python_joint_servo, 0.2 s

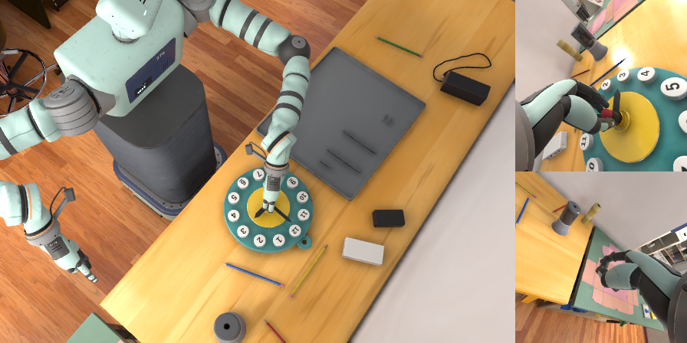R joints 126 138 -94 131 -124 93 -170, 365 -477 268, -3 -4 -100, 94 -34 -1, 0, tips 28 65 80, 24 92 102, 4 34 54. L joints 87 34 -66 85 88 -64 31, 578 -51 90, 0 0 -100, -55 84 0, 18, tips 12 -24 105, 20 -54 105, 6 -54 106. Torso joints 156. Base. Camera 779 -375 1198, -23 31 -92, 79 61 1
right.servo_j([2.208, 2.416, -1.636, 2.287, -2.158, 1.621, -2.964])
right.gripper.move(0.000)
right.move_thumb(0.028, 0.065, 0.080)
right.move_index(0.024, 0.092, 0.102)
right.move_middle(0.004, 0.034, 0.054)
left.servo_j([1.524, 0.587, -1.157, 1.482, 1.536, -1.121, 0.541])
left.gripper.move(0.018)
left.move_thumb(0.012, -0.024, 0.105)
left.move_index(0.020, -0.054, 0.105)
left.move_middle(0.006, -0.054, 0.106)
torso.move(0.156)
base.move(0.000, 0.000, 0.000)

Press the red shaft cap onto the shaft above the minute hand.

right.move_thumb(0.027, 0.066, 0.079)
right.move_index(0.024, 0.091, 0.102)
left.gripper.move(0.023)
left.move_thumb(0.012, -0.022, 0.105)
left.move_index(0.020, -0.057, 0.105)
left.move_middle(0.006, -0.058, 0.106)
